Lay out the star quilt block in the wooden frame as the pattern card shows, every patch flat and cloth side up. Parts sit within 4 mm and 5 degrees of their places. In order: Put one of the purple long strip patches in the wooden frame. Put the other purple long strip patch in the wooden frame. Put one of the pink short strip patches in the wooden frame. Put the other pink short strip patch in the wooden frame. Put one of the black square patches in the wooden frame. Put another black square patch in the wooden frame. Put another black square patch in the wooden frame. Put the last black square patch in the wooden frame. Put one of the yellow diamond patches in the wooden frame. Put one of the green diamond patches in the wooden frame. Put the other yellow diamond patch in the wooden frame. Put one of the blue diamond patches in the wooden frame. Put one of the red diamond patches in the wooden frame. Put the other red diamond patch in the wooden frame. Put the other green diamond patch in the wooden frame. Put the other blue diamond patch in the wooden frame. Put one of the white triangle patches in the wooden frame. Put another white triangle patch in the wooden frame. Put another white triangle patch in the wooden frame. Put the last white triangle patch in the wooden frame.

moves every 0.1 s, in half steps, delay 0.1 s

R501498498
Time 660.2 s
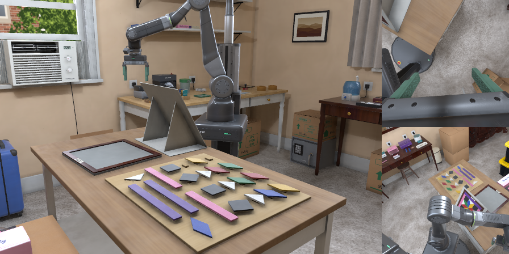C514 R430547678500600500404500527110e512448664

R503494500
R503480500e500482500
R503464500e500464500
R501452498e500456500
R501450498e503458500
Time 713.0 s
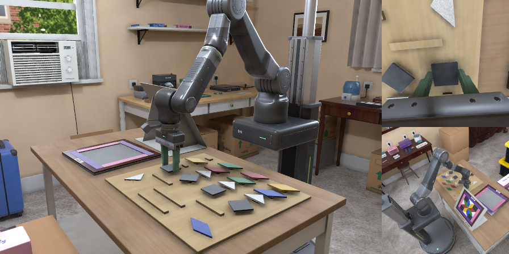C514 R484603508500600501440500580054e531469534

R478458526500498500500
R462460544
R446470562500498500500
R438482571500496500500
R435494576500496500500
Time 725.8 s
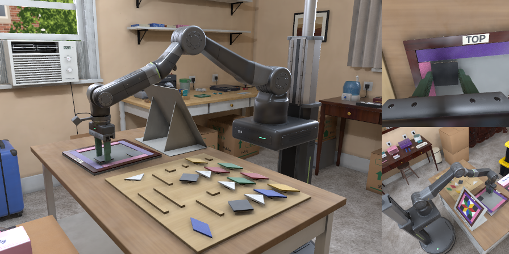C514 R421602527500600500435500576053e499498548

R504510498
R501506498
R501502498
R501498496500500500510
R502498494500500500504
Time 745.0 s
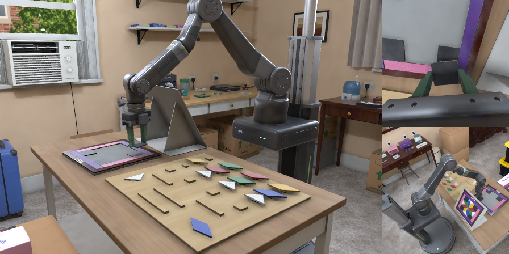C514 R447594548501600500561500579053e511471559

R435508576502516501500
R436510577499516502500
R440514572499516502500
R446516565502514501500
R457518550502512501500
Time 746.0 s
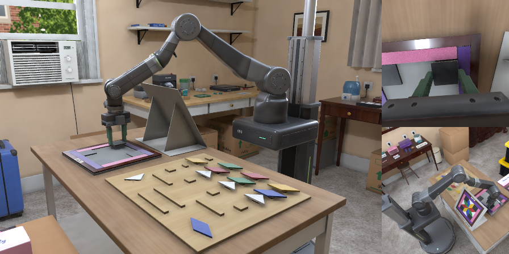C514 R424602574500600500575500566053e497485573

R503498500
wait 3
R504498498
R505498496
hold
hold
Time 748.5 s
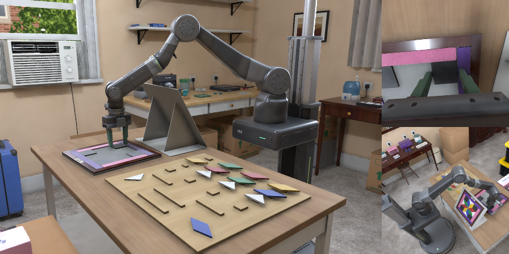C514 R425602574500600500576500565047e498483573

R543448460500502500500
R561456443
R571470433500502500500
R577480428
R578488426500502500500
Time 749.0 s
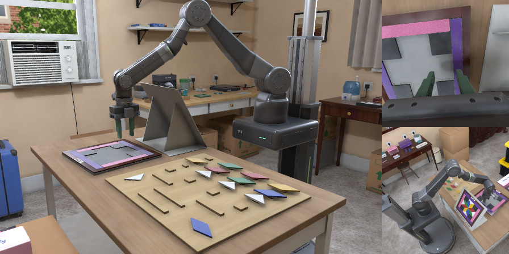C514 R439591560500600500576500564044e510470566

R581492426
R584494428500502500500
R585498431
R585500434501502498500
R587502438
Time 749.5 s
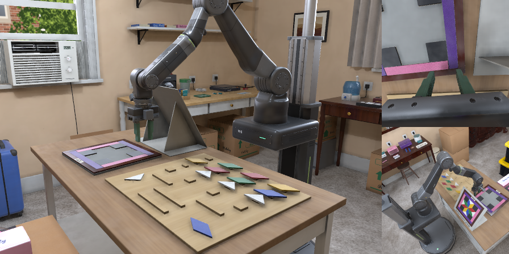C514 R461590541499600500578500563044e522462555

R592502442498502499500
R596506450
R597508455500502500500
R599512465500504500500
R601518476
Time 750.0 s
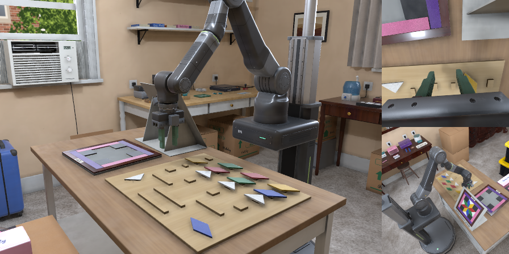C514 R486592527500600501579500562044e536456546

R590520491
R574522501
R552520507498502499500
R531516509
R515510506
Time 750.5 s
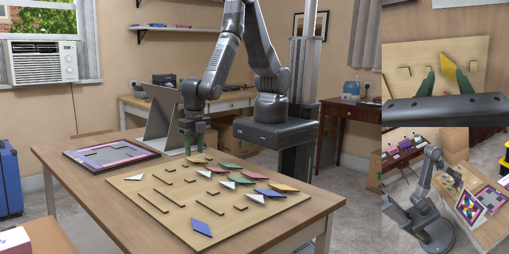C514 R506597525500600500580500560044e542455541

hold
hold
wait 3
R499500502
hold
R500498503
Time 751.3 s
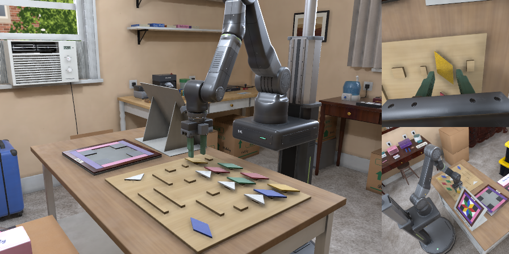C514 R506599525500600500580500560044e542456541

R500498503
hold
R502502501
R500512503
R498524503
R497524500
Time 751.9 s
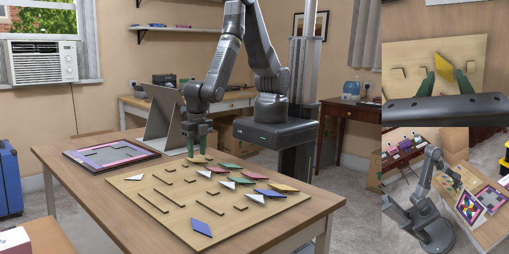C514 R506600526500600500580500560044e540458539

R500516500
R503506502
hold
hold
R500500500500500500489
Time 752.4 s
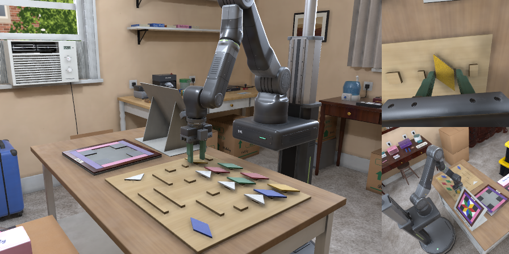C514 R506604526500600500580500560044e539459538

hold
hold
hold
R500496503
R496482502
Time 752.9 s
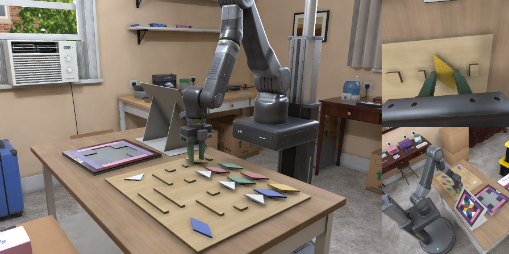C514 R506604526500600500580500560037e539459538

R487466500500498500500
R466458502500488500500
R444462505500478500500
R422470514500472500500
R409480524500470500500
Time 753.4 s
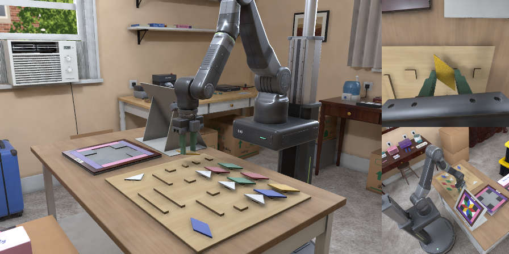C514 R492594528500600500569500573037e537456545

R407490533500470500500
R408494538500470500500
R410498542500470503500
R410500542500470503500
R412502544500470500500
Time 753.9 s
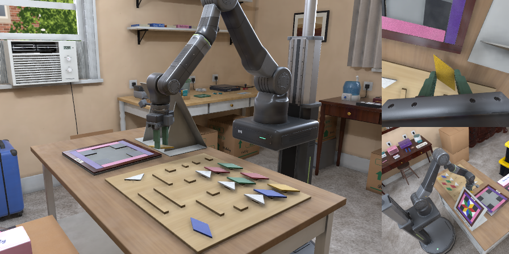C514 R469593537500600500548500588037e524462552

R412504546500470500500
R414508548499470502500
R417512547499470502500
R422516544502470501500
R430518540502474501500
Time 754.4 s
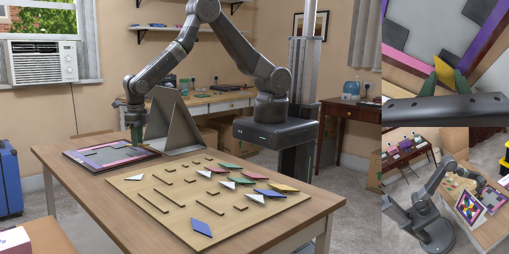C514 R445596549501600500521500598037e510472560

R444522530499478502500
R459522521499484502500
R476518512502490501500
R489512504502494501500
R497506500
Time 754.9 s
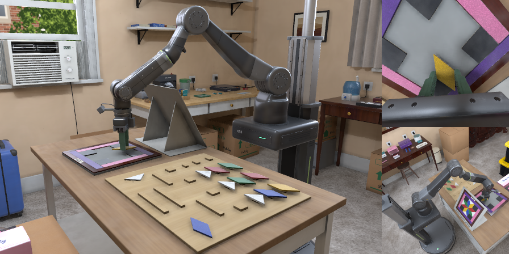C514 R435602555500600500508500600037e503480562

R500500500
hold
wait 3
R504498498
hold
hold
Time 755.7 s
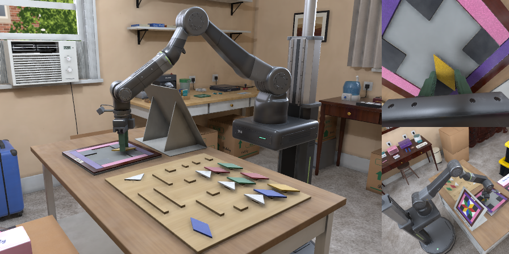C514 R435602554500600500508500600037e503481562

hold
R504502501500498500500
R504508501
R504510501
R503508500500500500510
R503504500500500500505
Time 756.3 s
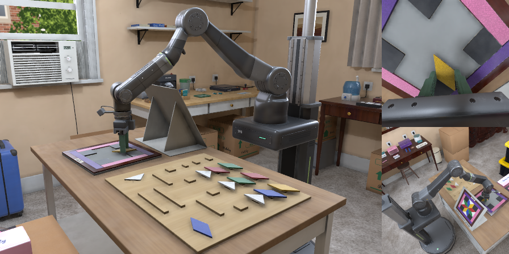C514 R435604555500600500507500600037e502482562

R503500500
hold
hold
hold
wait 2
R504480498
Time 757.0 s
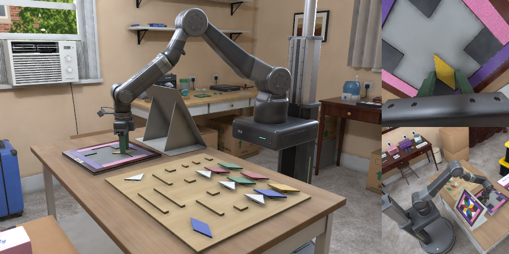C514 R435604554500600500507500600042e502482562

R510460493500500500503
R527448478
R548450463500502500500
R569458455
R585468451500502500500
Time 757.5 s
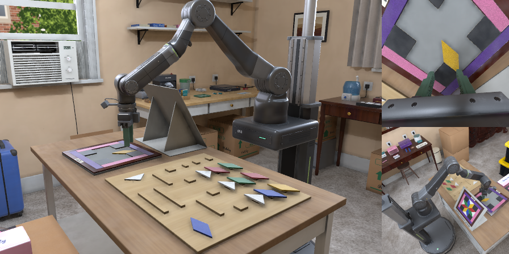C514 R447592546500600500508500600045e511471559

R593480453500502500500
R597486455500502500500
R598490457500502500500
R599492459
R601496463500502500500
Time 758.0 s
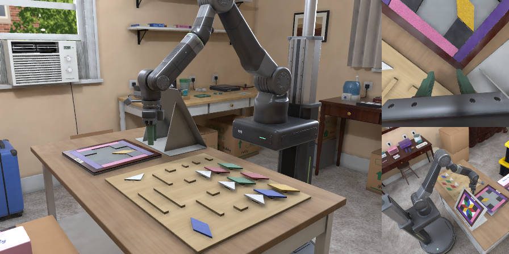C514 R470590535500600500509500600045e527459552

R601498463
R602500465498502499500
R601502466498502499500
R601504469
R601504469500502500500
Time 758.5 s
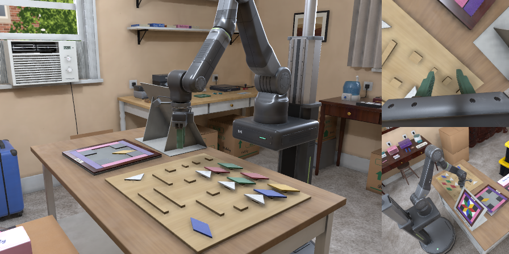C514 R498590525499600500511500599045e541453546

R601506469
R601508469500502497500
R601512469500502497500
R596516470500502500500
R585518474500502500500
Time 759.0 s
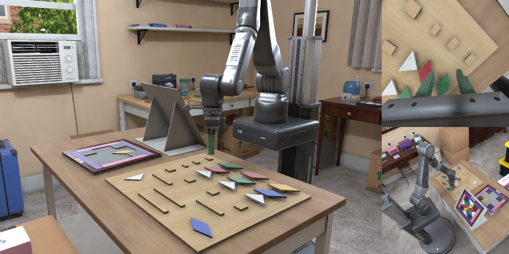C514 R524593517499600501513500599045e556451538

R570522478
R548522483498502499500
R529518492
R514508498
R504502501
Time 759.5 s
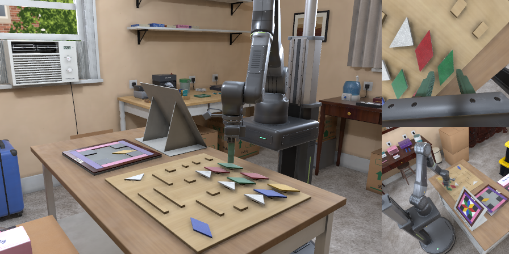C514 R536598512500600500514500599045e562453531

hold
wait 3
R498500503
hold
hold
R500498503
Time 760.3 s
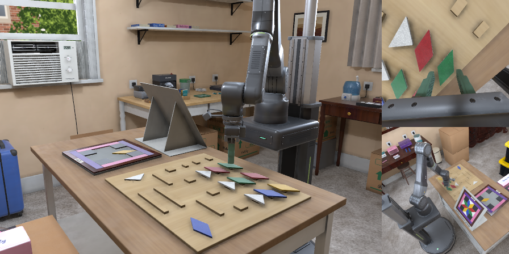C514 R536599513500600500514500599045e562453531

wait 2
R499514504
R498526503
R498524503
R499514502
R502506504
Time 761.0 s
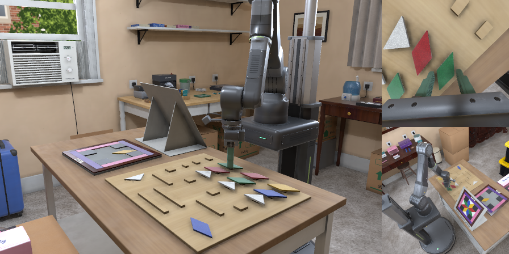C514 R535603513500600500514500599045e560457528

hold
hold
R499500502500500500488
hold
hold
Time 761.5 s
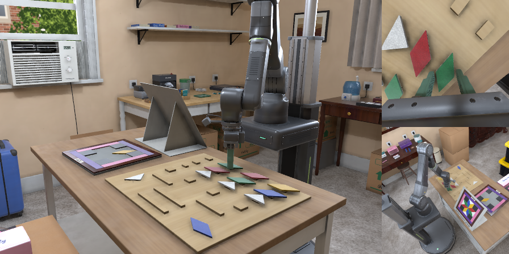C514 R535604513500600500514500599037e559457527

R502498501
R500494503
R494480505
R483466510500502500500
R460462520500508500500
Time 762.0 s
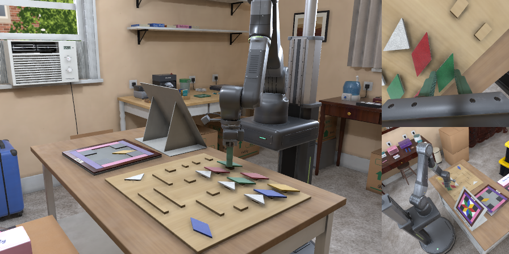C514 R534600514500600500515500599037e560454531

R433466532500512500500
R411474541500516500500
R400482542500518500500
R398488545500518500500
R398492545500518503500
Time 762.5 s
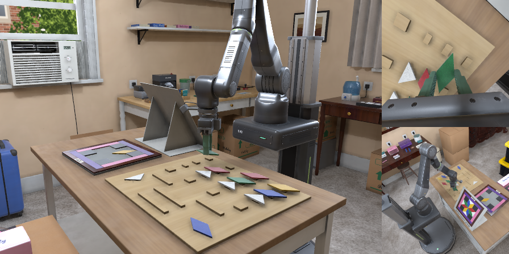C514 R510594524501600500529500596037e546452542

R398494545500518503500
R398496545502518501500
R398500545502518501500
R398500545499518502500
R398500545499518502500
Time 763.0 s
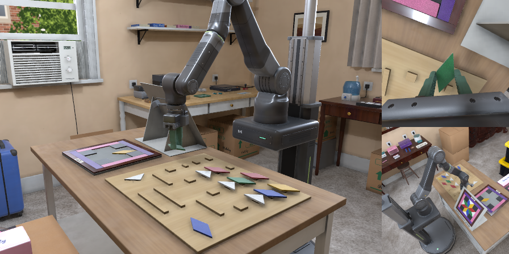C514 R482593536500600500545500589037e530457551

R398502545502518501500
R396504544502518501500
R396504544500518500500
R398504545500518500500
R399506544500518503500
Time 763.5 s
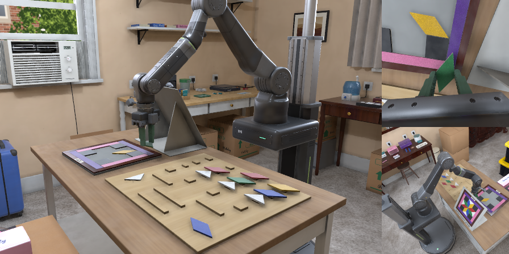C514 R454594548501600500559499580037e515467559

R399508544500518503500
R402510543500518503500
R406514541500516500500
R415516536500514500500
R433520529500512503500
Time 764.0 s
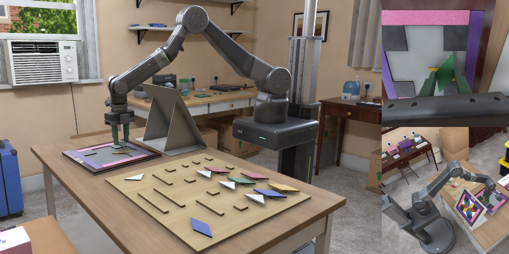C514 R427598559501600500571499570037e500483566

R450520523500510503500
R469516514499508502500
R482510507
R495504504502502501500
R502500501
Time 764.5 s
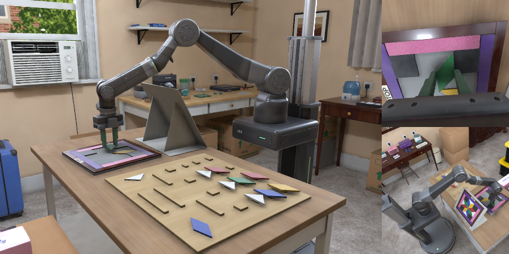C514 R419602563500600500575500566037e495491568

R504498498500500500500
hold
hold
R501504498
R501508498
R501510498
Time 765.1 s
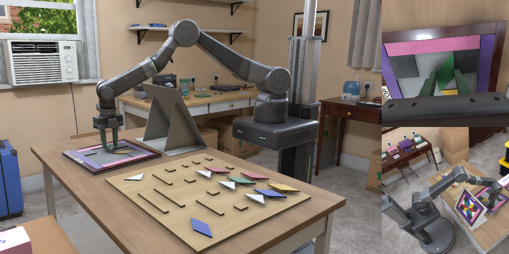C514 R419603563500600500575500566037e495492567

R501506498500500500510
R503502500500500500505
hold
hold
hold
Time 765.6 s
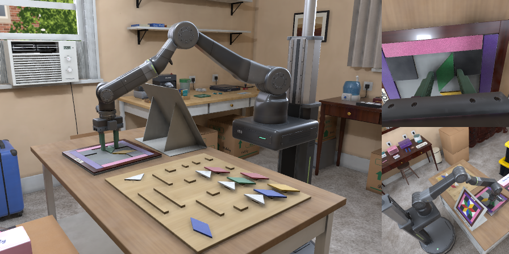C514 R419604563500600500575500566047e494492567

hold
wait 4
R504496498
hold
R504498498
hold
